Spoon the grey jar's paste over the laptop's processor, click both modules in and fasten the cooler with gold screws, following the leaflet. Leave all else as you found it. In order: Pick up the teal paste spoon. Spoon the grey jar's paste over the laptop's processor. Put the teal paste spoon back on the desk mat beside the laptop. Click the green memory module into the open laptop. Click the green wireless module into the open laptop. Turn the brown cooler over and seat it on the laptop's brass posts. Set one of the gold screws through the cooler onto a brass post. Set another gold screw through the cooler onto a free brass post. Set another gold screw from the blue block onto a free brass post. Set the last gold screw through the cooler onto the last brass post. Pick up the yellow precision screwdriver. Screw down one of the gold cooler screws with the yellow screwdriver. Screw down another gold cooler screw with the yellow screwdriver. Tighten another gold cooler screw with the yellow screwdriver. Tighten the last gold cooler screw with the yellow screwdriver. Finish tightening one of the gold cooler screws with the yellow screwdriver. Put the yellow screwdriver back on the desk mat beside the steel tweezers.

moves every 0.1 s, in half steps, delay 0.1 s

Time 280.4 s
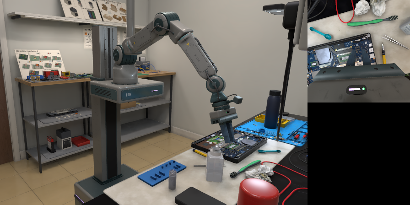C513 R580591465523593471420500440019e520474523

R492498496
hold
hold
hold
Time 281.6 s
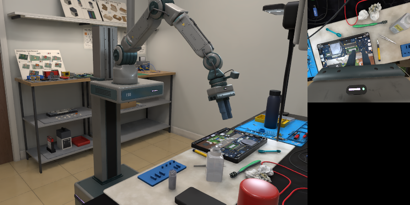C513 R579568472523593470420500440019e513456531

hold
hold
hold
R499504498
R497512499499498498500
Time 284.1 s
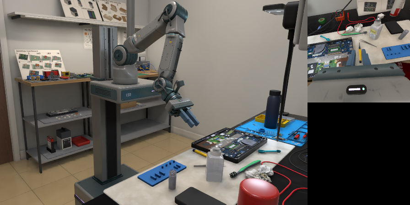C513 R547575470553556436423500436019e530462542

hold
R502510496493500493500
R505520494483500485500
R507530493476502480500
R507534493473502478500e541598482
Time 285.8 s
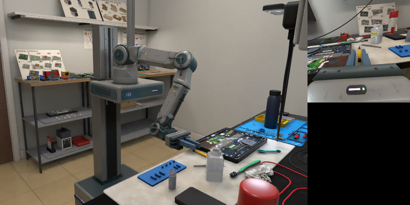C513 R550596466563501422422500437019e544518539

hold
hold
R505510494501500502500
R511518488
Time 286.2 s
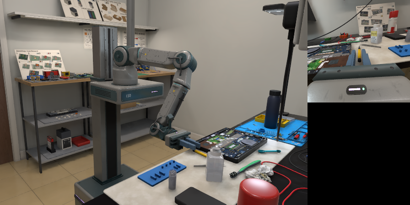C513 R550597466563501422422500437019e544517538

R509518489
R505514494
R502512499
R500510500
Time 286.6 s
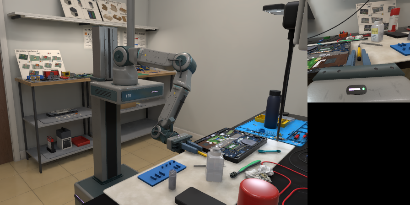C513 R552600464563502422422500437019e544520538

hold
hold
R497504499
R497500499500500500481
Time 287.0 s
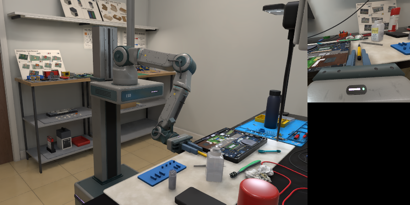C513 R552601464563502422422500437018e544521538

hold
hold
hold
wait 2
R500470500
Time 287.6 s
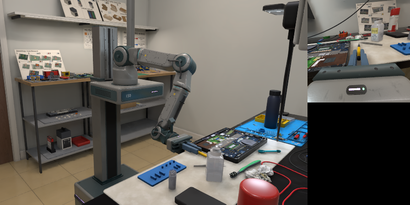C513 R552600464563502422422500437010e544521538

R500438500503500501500
R498420501510500508500
R498420504517500515500e508384522
R498422504524500520500e499368527
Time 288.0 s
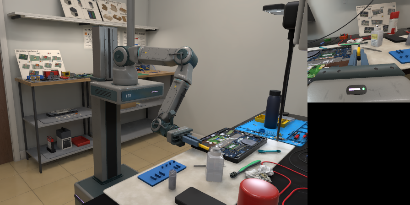C513 R551590464563506422422500437010e546510540

R496424505527500522500e489364534
R496426508530500523500
R494426509530500523500
R493426507529500524500
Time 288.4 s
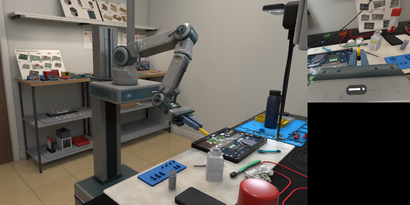C513 R551574466560530426422500437010e544482547

R494428509527500522500
R493438507524500520500
R495452506519500516500
R497474502
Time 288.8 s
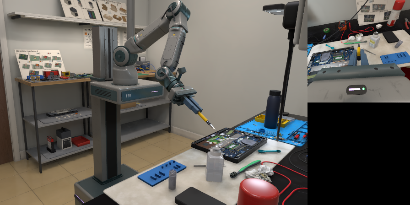C513 R549560468553553434422500437010e533457556

R500490500
hold
hold
hold
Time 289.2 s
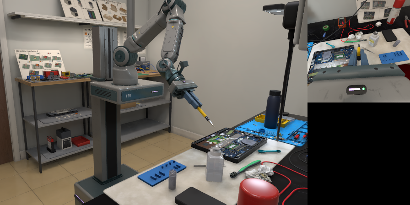C513 R549556468551558436422500437010e530452557

R501502497
R504504492503502501500e493498493
R509508484505504504500e489496488
R513510477506506505500e490498485
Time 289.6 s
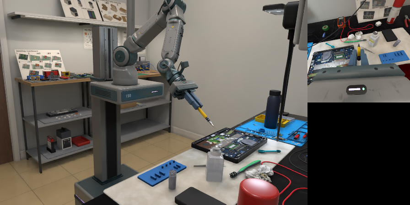C513 R549557467550558436421500438010e529452557

R516512470509508506500e491502480
R521516466510510508500e487502475
R524518464511512509500e481502469
R527518465513514508500e477504463
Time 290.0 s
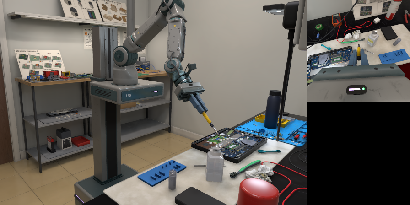C513 R553560460543565437418500443010e527452552

R531518467516514509500e469504455
R533518467518514509500e466508451
R536520471520514511500e468514447
R540520477522516511500e478524450
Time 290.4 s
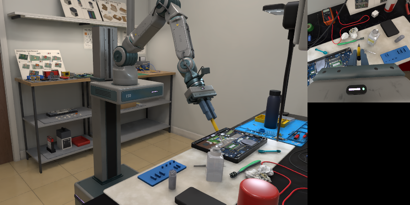C513 R560564453532575442412500452010e521453543

R546520485525518512500
R552520494528518512500
R554518504530518511500e529550482
R553516517531516510500e539552493
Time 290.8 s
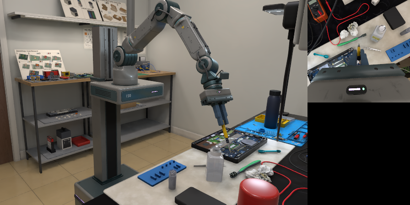C513 R570568450517587454407500464010e520460535

R558512531531514510500e539552497
R555504538531512510500e535550498
R552498544530510508500e530546498
R548490549529508507500e523540499
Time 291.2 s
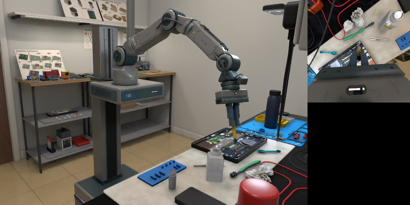C513 R581570457507596474403500474010e528471534

R546484553526506506500e520534501
R540478550523504506500
R533476548519502504500
R524476542517500503500
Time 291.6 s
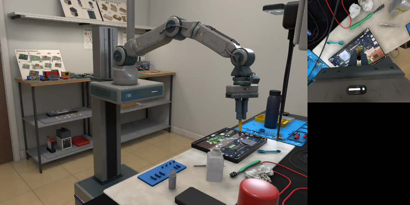C513 R591566468502600491403500478010e532478534

R518478534514500503500
R511484524508500502500
R505490511506500501500
hold
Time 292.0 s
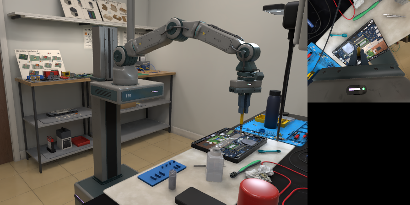C513 R594562474500600499402500478010e533480534

hold
R500500500
hold
R504504502
R515520504
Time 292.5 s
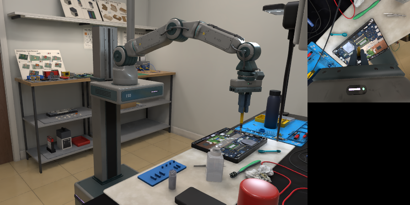C513 R594562474500600500402500478010e534480534

R526534506
R530540508
R527538508
R516532506
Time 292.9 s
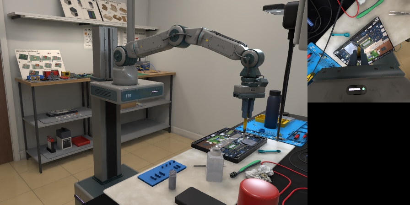C513 R600569476500600500402500478010e536487534

R507524503
R502512499
hold
hold
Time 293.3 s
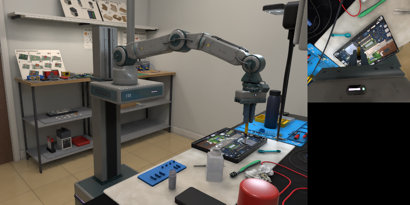C513 R601573476500600500402500478010e538493533

R500502500
R499506498
R499508498
R499506498
R500506500
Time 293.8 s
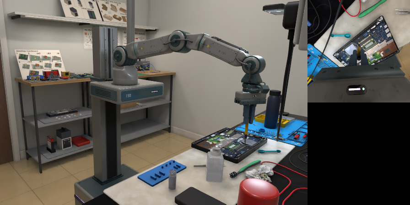C513 R601574476500600500402500478010e538493533

hold
hold
hold
R497506499500544500500
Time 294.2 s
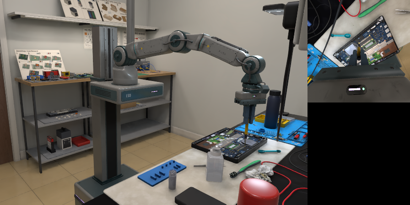C513 R601574476500600500402500478010e538494533

R497506499500588500500
R496506501500608500500
R493506500502612499500
R494506502502612499500
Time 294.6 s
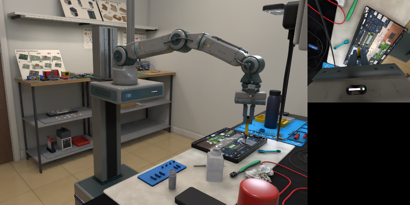C513 R600574476500600499407501537010e539492534

R497506502503612501500e512504518
R495506503503612501500
R496506505503612501500
R498506504503610501500
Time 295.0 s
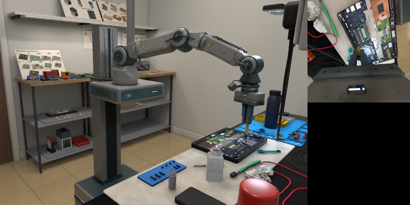C513 R600574476501600499463501593010e540491537

R499506506503610501500
R499506506503612501500
R502506506503612501500
R501506504504612499500
